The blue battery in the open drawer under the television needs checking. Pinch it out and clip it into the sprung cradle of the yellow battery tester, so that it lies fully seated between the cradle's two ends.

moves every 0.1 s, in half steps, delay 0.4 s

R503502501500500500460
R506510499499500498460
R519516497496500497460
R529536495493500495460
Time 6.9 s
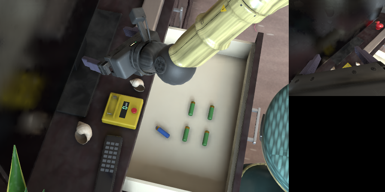C559 R478712412439554559571504570110e563620378

R535560498488502490462
R541580502486502485500
R548590503483504484500
R550594502483504484500
R551596499483504484500
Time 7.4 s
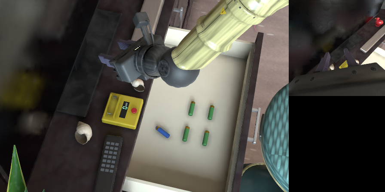C559 R483720410442559556572504569028e561621378

R553594498483504484500
R553594498484504486500
R553592498485504488500
R555592497487506488500
R553590498491506491500
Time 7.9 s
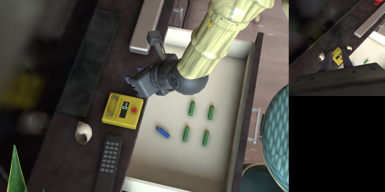C559 R496745410454575547575504566028e550628384

R550590497492504493500
R547592499494504496500
R543594501
R536594504
R530590505
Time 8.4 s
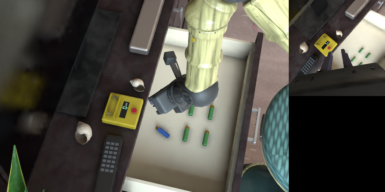C559 R510770410464584541578503562028e533644395

R522580504503500501500
R516566505504498503500
R511550504504498503500
R509532504504500503500
R504518500
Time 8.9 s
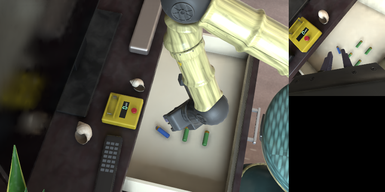C559 R518794411465584541579503561028e518673405

hold
hold
R503502501500498500500
R498514501501494502500
R494530501504490503500
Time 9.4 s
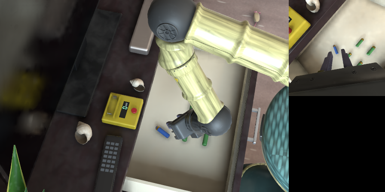C559 R520802411463583542578503562028e514684406

R487550502507484505500
R482566505508480507500
R479566508506482508500
R479556511504486504500
R480542514
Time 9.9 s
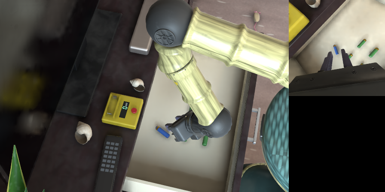C559 R518808412458581542573503568028e512692406

R484532513501498502500
R489522510
R495514507
R497508504
hold
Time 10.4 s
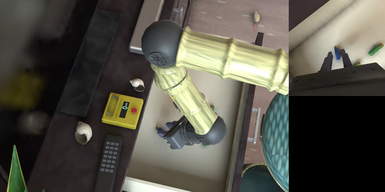C559 R512821415451578540566503575028e511707407

hold
R502500499
hold
hold
hold
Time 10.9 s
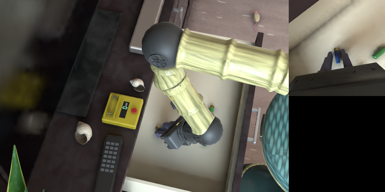C559 R511823416451577540566503575028e511708407

R503502501
hold
hold
hold
R502502499500500500472
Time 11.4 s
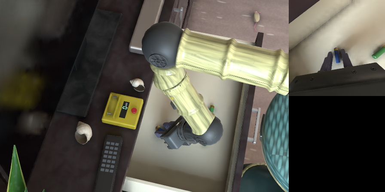C559 R511823416451577540566503575028e511708407

hold
hold
hold
R502494499
R502482499
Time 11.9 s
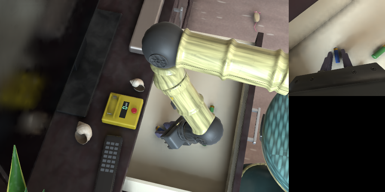C559 R511823416451578540566503575014e511708407

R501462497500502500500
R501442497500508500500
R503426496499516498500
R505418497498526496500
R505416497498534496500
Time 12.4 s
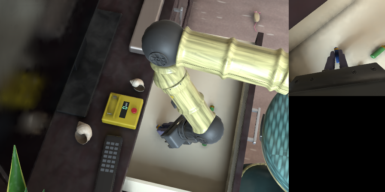C559 R511819415451578540566503575013e511704407

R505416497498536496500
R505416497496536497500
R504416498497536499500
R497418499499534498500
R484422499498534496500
